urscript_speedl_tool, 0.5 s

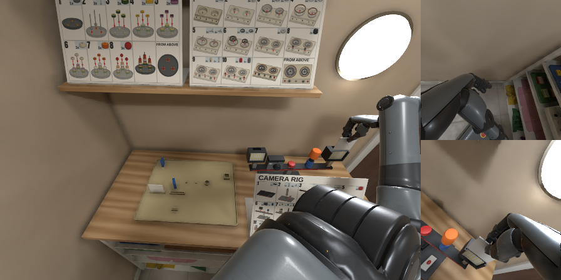R 565 428 488, 3 100 3, -3 -3 100, 0, tips 17 41 123, 24 55 124, 6 54 124, -14 43 56. L -358 930 -129, 41 60 69, 81 -59 3, 96, tips 17 13 122, 29 -106 123, 6 -107 125, -18 -107 121. Base. Head -40 42. Camera 1656, 0 67 74, 100 0 0

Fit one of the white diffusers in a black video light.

speedl(in_tool([-0.005, 0.002, 0.002, 0.00, 0.00, 0.00]), a=5) # right
rq_move(255) # right
set_thumb([0.000, 0.000, 0.000]) # right
set_index([0.000, 0.000, 0.000]) # right
set_middle([0.000, 0.000, 0.000]) # right
set_ring([0.000, 0.000, 0.000]) # right
speedl(in_tool([0.000, 0.000, 0.000, 0.00, 0.00, 0.00]), a=5) # left
rq_move(0) # left
set_thumb([0.000, 0.000, 0.000]) # left
set_index([0.000, 0.000, 0.000]) # left
set_middle([0.000, 0.000, 0.000]) # left
set_ring([0.000, 0.000, 0.000]) # left
set_base([0.000, 0.000, 0.000])
set_head([0.00, 0.00])
